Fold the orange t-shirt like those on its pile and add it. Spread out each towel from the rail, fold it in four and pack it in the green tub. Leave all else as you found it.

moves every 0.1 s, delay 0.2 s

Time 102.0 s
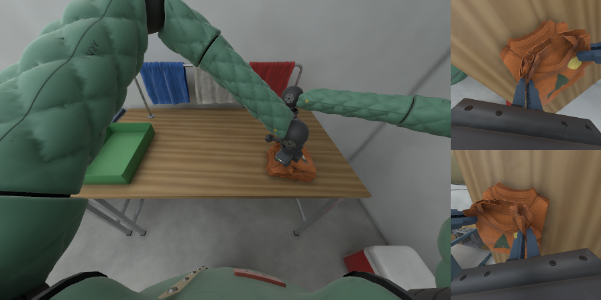C548 R575634384506595469483531593006e666559319 L569634352524595521572469562005e457505353 E500546

R495508501 L495509500
R496505501 L497506500
hold
R499500499 L499499499
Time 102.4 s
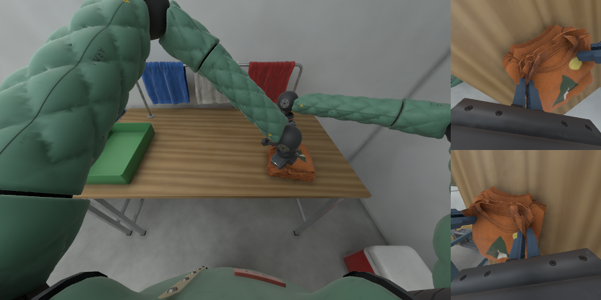C548 R573640385506595470483531594006e664561322 L566640353524595521572469562005e456507354 E500546

hold
hold
hold
L499499499499500500500
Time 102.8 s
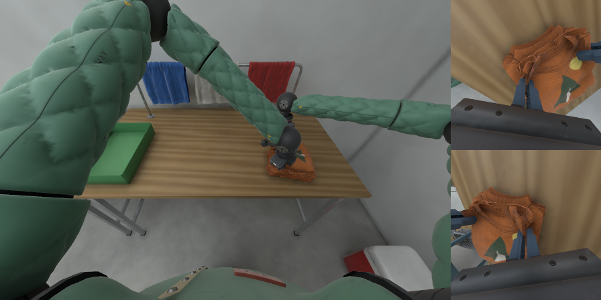C548 R573641385506595470483531594006e664562322 L566641353524595521572469562005e456508354 E500546

hold
L499499499500500500500
R499498499
hold
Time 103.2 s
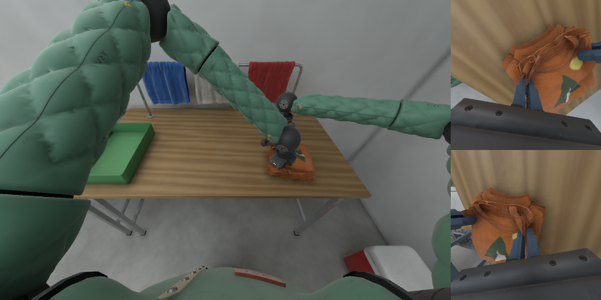C548 R573641385506595470483531594006e664562322 L566641353524595520572469562005e456508355 E500546

hold
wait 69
R497502500500499500500 L497502499e497512505
R496506501 L496506500500499500500e494521508
R495509502 L496508501e492525509
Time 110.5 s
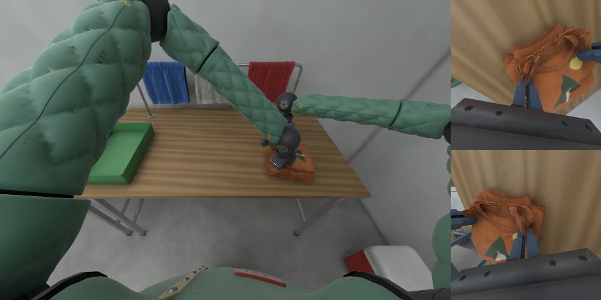C548 R573641385506595470483531594006e664562322 L566641353524595520572469562005e456508355 E500546

R496508502500499500500e493504507 L496508502e493524508
Le496517506
R499499499
L499499498
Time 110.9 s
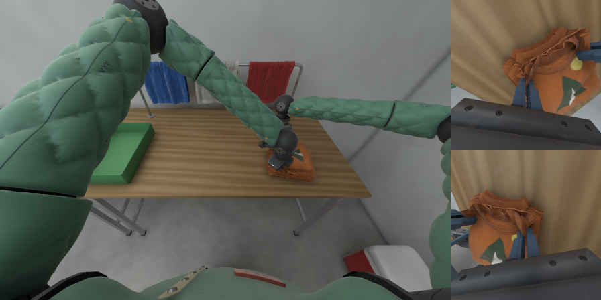C548 R571644386507595469482531593006e662563324 L565644354523595520572469563005e453515357 E500546

L499500498
hold
hold
hold
hold
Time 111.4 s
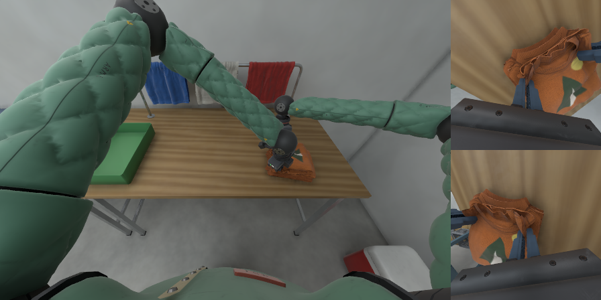C548 R571645386507595470482531593006e662563324 L565645354523595521572469563005e452516358 E500546

R499499499
hold
hold
R499499499500500500522 L499499499500500500523
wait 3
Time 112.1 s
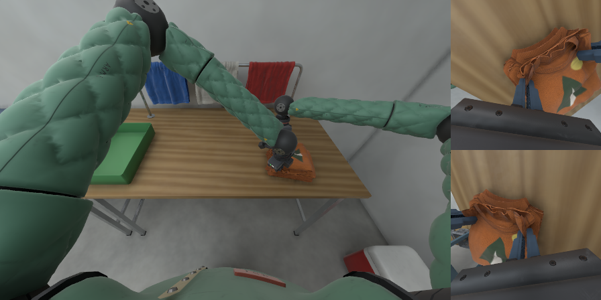C548 R571645386507595469482531593006e662563324 L565645354523595521572469562005e452516358 E500546

R499498499
R499498500 L499498498e496513504
R499497501 L499498497e492519506
R499497503 L498499495e492520506
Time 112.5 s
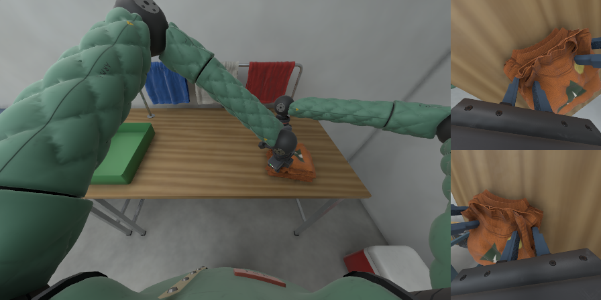C548 R571645386507595469482531593028e662563324 L565645354523595520572469563028e452516358 E500546

R500498504 L498498494e496515504
R500498504 L498498493e497510503
R501497505 L499498492
R501497507 L498498491
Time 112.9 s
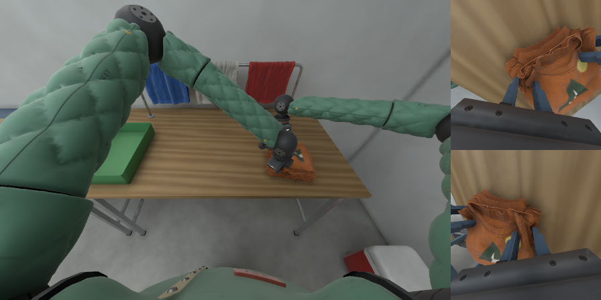C548 R571644387507595469482531593029e661563324 L565645352523595520572469563028e449521359 E500546

R501498509 L498498489
R500498511 L497497487e497512503
R500497511 L497497487e494516504
R501495511 L497497488500501500500e494516504
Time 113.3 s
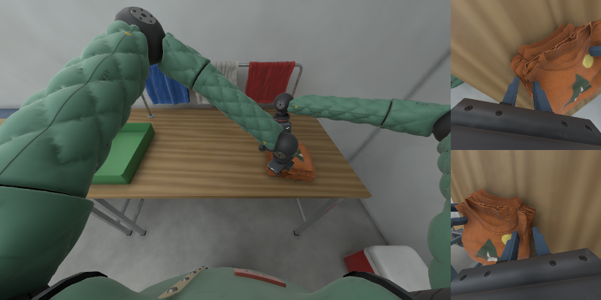C548 R572644391507595469482531593029e660563326 L564644349523595521572469563028e448522359 E500546

R501490510 L498492487500504500500e493511503
R501481509 L498481488500507500500e492498500
R500474507501500500500 L497474490500509500500e492487497
R500471505502500500500 L497472493500510502500
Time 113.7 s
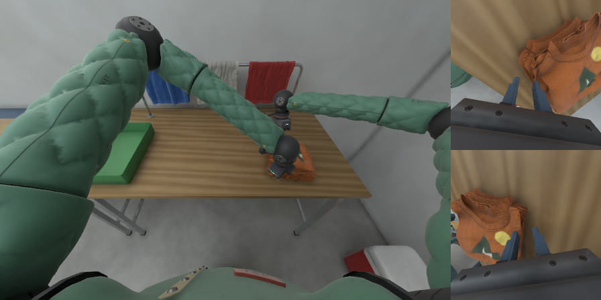C548 R573642396507595469482531593028e658562327 L564643344524595520573469561028e446526360 E500546

R500473504503501500500 L493473496500510504500
R501477504504502500500 L486477498500510506500
R500479504505502500500 L479479499501510507500e489481494
R500480504505502500500 L472480500501510507500e482482494
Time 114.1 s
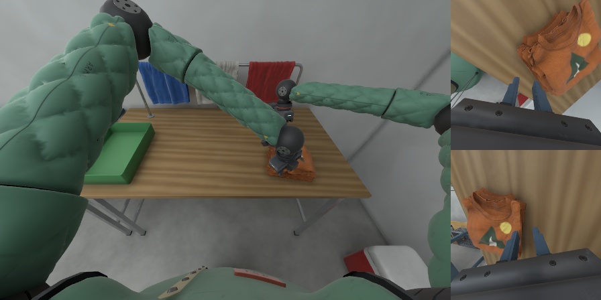C548 R573631399506596472482529594028e659557327 L562632341523596516582472550028e442517358 E500546

R500480503505503501500 L464481501501511508500e474483494
R499481502505503501500 L456482502500511508500e469484492
R500483501505502500500 L453483503500510508500
R500485500504502500500 L453486504501509507500
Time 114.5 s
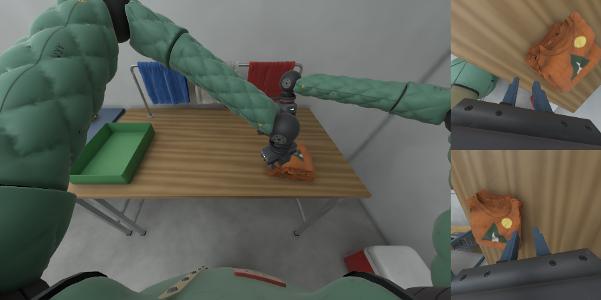C548 R574623401504598479485522597028e661554325 L550623341515598514592481535028e434507354 E500546

R500488500503502500500 L458489504501507506500
R500491500503501500500 L468492504500505505500
R500495499502501500500 L479495502500503503500e486498496
R500497499 L490497501500502502500
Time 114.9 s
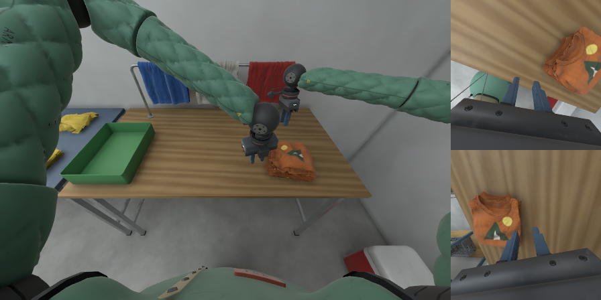C548 R574617402503599485489516598028e663552323 L531617343507599514597490522028e418501350 E500546

hold
hold
hold
R501498496501500501540 L501499501501503499540
